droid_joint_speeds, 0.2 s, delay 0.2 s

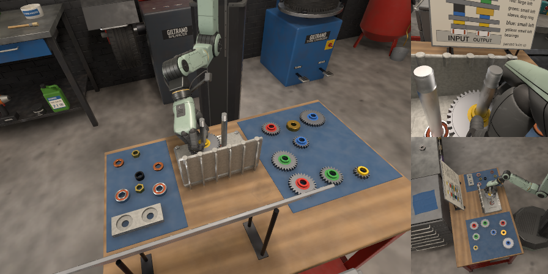R joints 5 -3 109 24 -72 2, 553 78 89, -2 41 -91, 100 1 -2, 13, tips 23 33 129, 23 77 131, 8 54 76, -14 51 68. Torso joints 708. Base. Camera 1082 242 666, -68 -20 -70, -23 97 -6

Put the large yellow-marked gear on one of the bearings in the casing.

[-0.01, -0.01, -0.16, 0.02, 0.17, -0.07, 1.00, 0.000, 0.000, 0.000, 0.000, 0.000, 0.000, 0.000, 0.000, 0.000, 0.000, 0.000, 0.000, 0.000, 0.000, 0.000, 0.00]
